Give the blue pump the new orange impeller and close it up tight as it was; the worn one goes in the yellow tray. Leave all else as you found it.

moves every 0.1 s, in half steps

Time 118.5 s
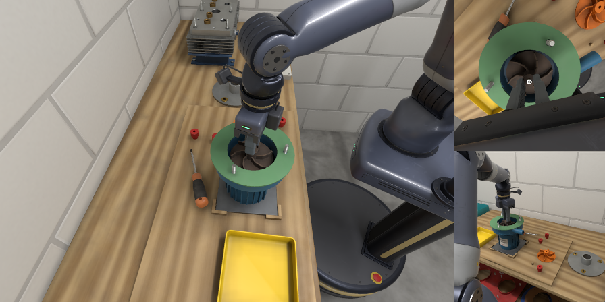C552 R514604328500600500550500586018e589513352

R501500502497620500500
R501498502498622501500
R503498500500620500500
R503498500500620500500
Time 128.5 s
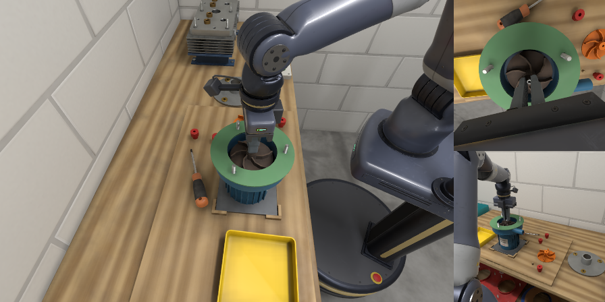C552 R514604328500600500496500600009e589514352

hold
R503498500498550501510
R503498500498600501509
R503498500500618500500
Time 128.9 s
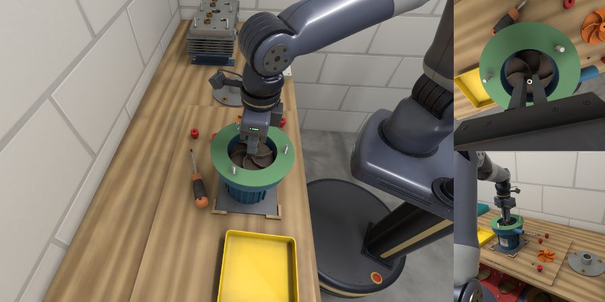C552 R514604328500600500530500595018e589513352

R501500502499622498500
R501500502499620498500
R501498502500622500500
R501498502500620500500
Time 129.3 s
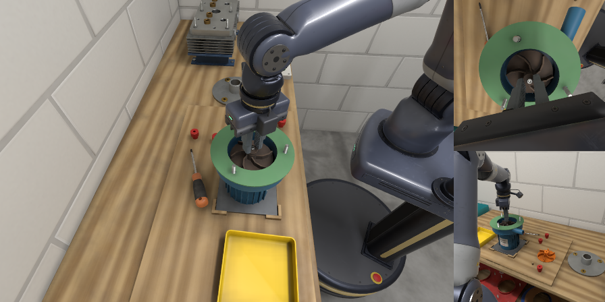C552 R514604328500600500594500535018e589514351

R501498502498618501500
R501498502500622500500
R503498500499622498500
R503500500497618500500
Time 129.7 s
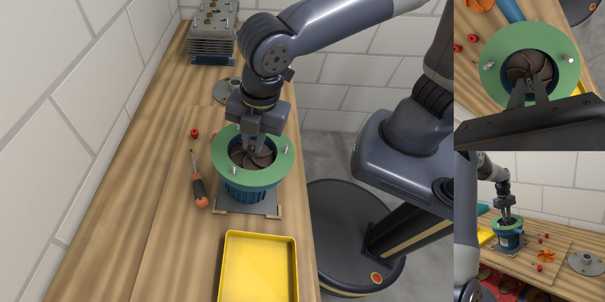C552 R514604328500600500592500460018e589514351

R503500503498622501500
R503498503500622500500
R503498500499620498500
R503498500499618498500
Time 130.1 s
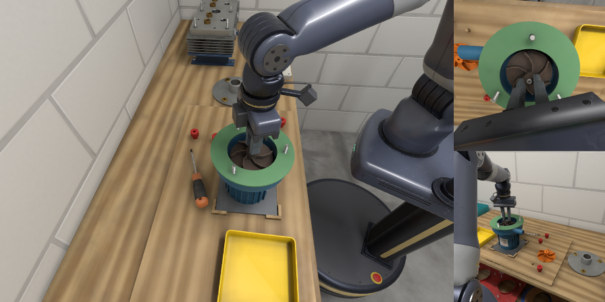C552 R514604328500600500515500401018e589513352

R501498502500622500500
R501498502500622500500
R501500502498622501500
R501500502498622501500
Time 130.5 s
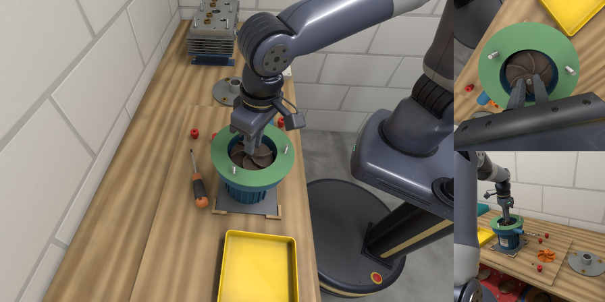C552 R514604328500600500432500427018e589513352

R503498500500620500500
R503498500499620498500
R501498502497620500500
R501498502498620501500
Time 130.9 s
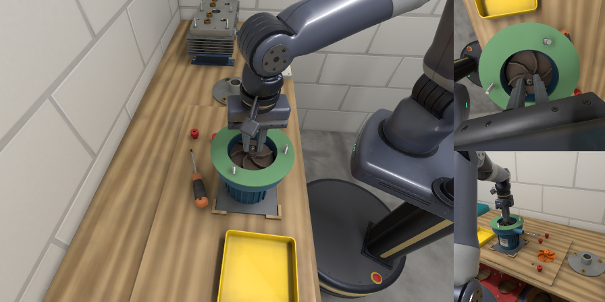C552 R514604328500600500400500496018e589514352

R501498502500604500482
R503498500500520500500
R501498502500432500500
R501498502501388502500
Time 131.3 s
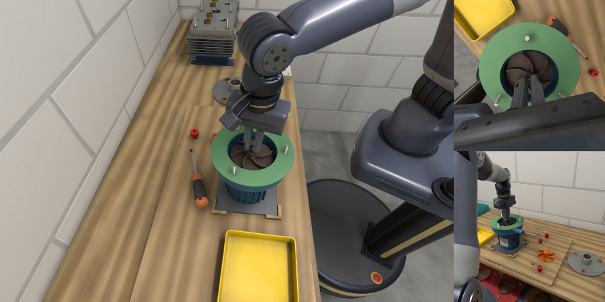C552 R514604328500600500403500525009e589514352

R501498502501380502500
R501498502501380502500
R501498502500380500500
R501498502500380500500
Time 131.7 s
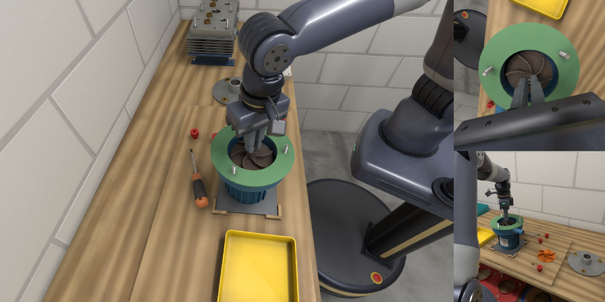C552 R514604328500600500413500451009e589514352

R501498502501378502500
R501498502501378502500
R501498502500380500500
R500498500500380500500
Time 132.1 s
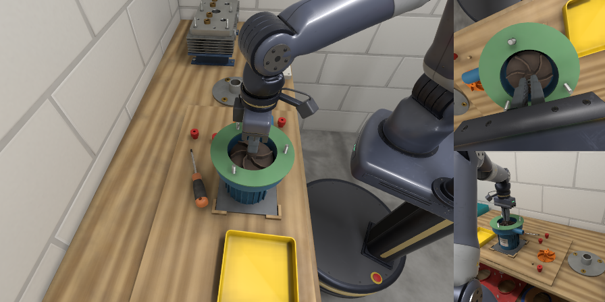C552 R514604328500600500496500400009e589513352

R500498500501380502500
R500498500501378502500
R500498500500380500500
R500498500500378500500
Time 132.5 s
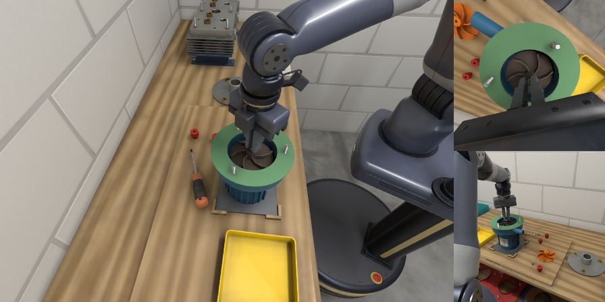C552 R514604329500600500568500427009e589514352

R500498500498380501500
R502498499498380501500
R502498499500380503500
R502498499501378502500
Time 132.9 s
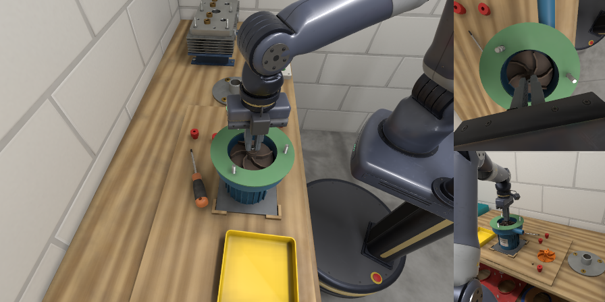C552 R514604329500600500598500518009e589513352

R502498499501380502500
R502498499500380500500
R503498500500380500500
R503498500500380500500
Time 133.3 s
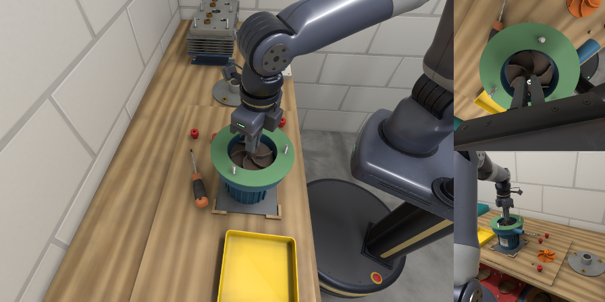C552 R514604328500600500547500588009e589514351

R503498500500388500500
R503498500500428500500
R503498500500472500500
hold
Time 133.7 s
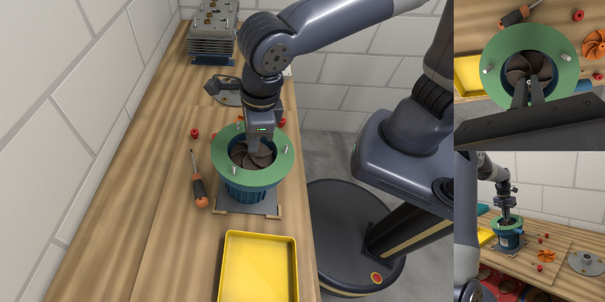C552 R514604328500600500495500600009e589513352

hold
R503498500500550500510
R503498500498600501500
R503498500498622501500
